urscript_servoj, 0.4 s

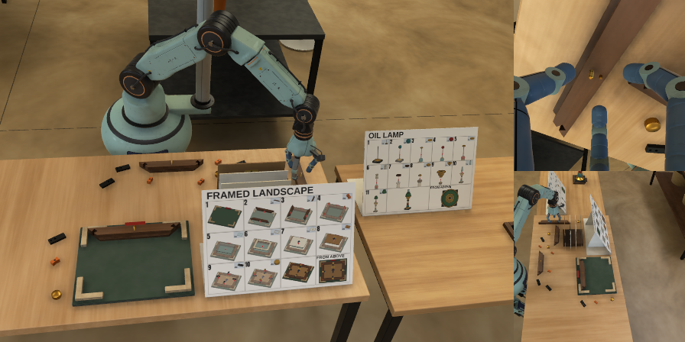R joints -60 39 87 -8 48 156, 264 502 50, 0 4 -100, -1 -100 -4, 53, tips 0 -35 147, 30 18 147, -30 17 147. Torso joints 266. Base. Camera 1522 48 1221, -72 18 -67, 17 98 8
servoj([-1.0520, 0.6853, 1.5184, -0.1468, 0.8394, 2.7240])
rq_move(159)
set_thumb([0.000, -0.035, 0.147])
set_index([0.030, 0.018, 0.147])
set_middle([-0.030, 0.017, 0.147])
set_torso([0.266])
set_base([0.000, 0.000, 0.0000])

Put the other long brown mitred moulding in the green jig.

servoj([-1.0426, 0.7289, 1.5234, -0.1525, 0.7907, 2.7232])
rq_move(160)
set_base([0.000, 0.000, -0.0001])
